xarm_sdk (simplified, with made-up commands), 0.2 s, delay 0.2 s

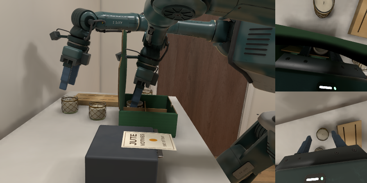R 644 -76 99, 27 0 -96, -1 -100 0, 68. L 424 -49 50, 26 -1 -97, -1 -100 1, 56. Base. Camera 418 572 243, -1 -97 -24, -100 -1 5
right.set_servo_cartesian([643.6, -76.3, 98.9, -179.8, -15.6, -0.7])
right.set_gripper_position(524)
left.set_servo_cartesian([424.2, -49.4, 50.1, 179.5, -14.9, -0.6])
left.set_gripper_position(436)
base.move(0.0, 0.0, 0.0)

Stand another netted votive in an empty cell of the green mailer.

right.set_servo_cartesian([640.5, -77.7, 68.6, -179.8, -15.6, -0.5])
right.set_gripper_position(501)
left.set_servo_cartesian([423.9, -46.0, 87.0, 179.5, -15.0, -0.6])
left.set_gripper_position(413)
base.move(0.1, 0.1, 0.0)
